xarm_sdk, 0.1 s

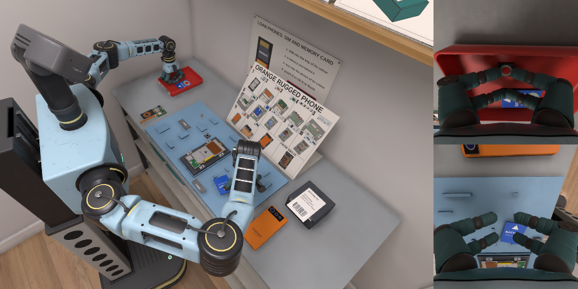R 464 -215 73, 0 0 -100, -98 -20 0, 21, tips 19 -19 109, 19 19 109, -19 19 109, -19 -19 109. L 482 548 2, 2 -9 -100, 98 19 0, 11, tips 19 14 109, 19 -13 109, -19 -6 108, -19 6 108. Base. Camera 175 -588 900, 28 56 -78, 90 -44 1
right.set_servo_cartesian([464.1, -215.3, 73.1, 179.8, 0.2, -78.2])
right.set_gripper_position(163)
right.move_thumb(18.6, -18.7, 108.8)
right.move_index(18.6, 18.9, 109.2)
right.move_middle(-18.6, 18.7, 108.8)
right.move_ring(-18.6, -18.8, 109.2)
left.set_servo_cartesian([481.9, 547.8, 1.5, -179.9, 5.2, 100.8])
left.set_gripper_position(85)
left.move_thumb(18.6, 14.0, 109.0)
left.move_index(18.6, -13.4, 108.9)
left.move_middle(-18.6, -6.3, 107.6)
left.move_ring(-18.6, 6.1, 107.6)
base.move(0.0, 0.0, 0.0)

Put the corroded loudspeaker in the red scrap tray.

right.set_servo_cartesian([464.4, -215.3, 72.8, 179.8, 0.2, -78.2])
right.set_gripper_position(167)
right.move_thumb(18.6, -18.8, 108.8)
right.move_index(18.6, 18.9, 109.1)
right.move_middle(-18.6, 18.6, 108.9)
right.move_ring(-18.6, -18.8, 109.1)
left.set_servo_cartesian([481.8, 547.8, -1.4, -179.8, 5.3, 100.8])
left.set_gripper_position(0)
left.move_thumb(18.5, 13.0, 108.8)
left.move_index(18.6, -11.5, 108.7)
left.move_middle(-18.6, -5.2, 107.6)
left.move_ring(-18.6, 5.1, 107.6)
base.move(-0.2, -0.1, 0.0)
